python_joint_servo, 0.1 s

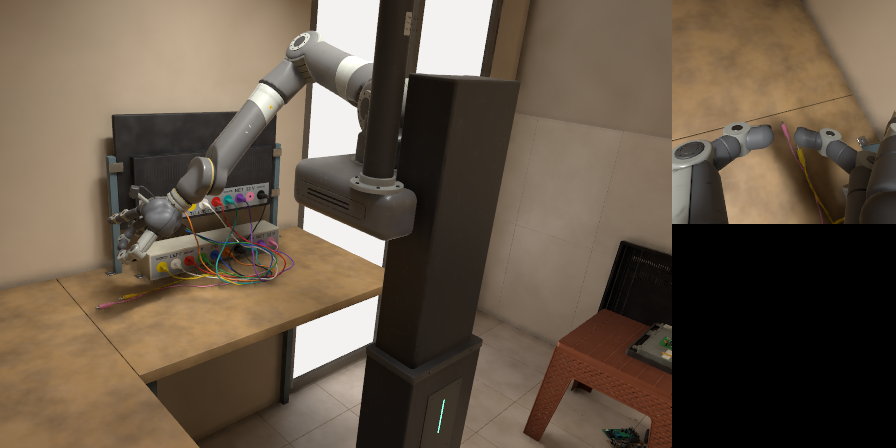R joints 17 75 45 113 2 -22 17, 553 365 158, 31 66 -69, 94 -33 11, 21, tips 0 -23 158, 30 122 159, 0 21 160, -30 125 157. Torso joints 976. Base. Camera -623 775 675, 69 -65 -33, -66 -74 8
arm.servo_j([0.302, 1.307, 0.788, 1.980, 0.030, -0.383, 0.292])
arm.gripper.move(0.021)
arm.move_thumb(0.000, -0.023, 0.158)
arm.move_index(0.030, 0.122, 0.159)
arm.move_middle(0.000, 0.021, 0.160)
arm.move_ring(-0.030, 0.125, 0.157)
torso.move(0.976)
base.move(0.000, 0.000, 0.000)

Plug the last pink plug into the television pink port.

arm.servo_j([0.334, 1.415, 0.786, 1.840, -0.168, -0.177, 0.173])
arm.move_thumb(0.000, -0.024, 0.158)
arm.move_index(0.030, 0.125, 0.157)
arm.move_middle(0.000, 0.022, 0.160)
arm.move_ring(-0.030, 0.124, 0.157)
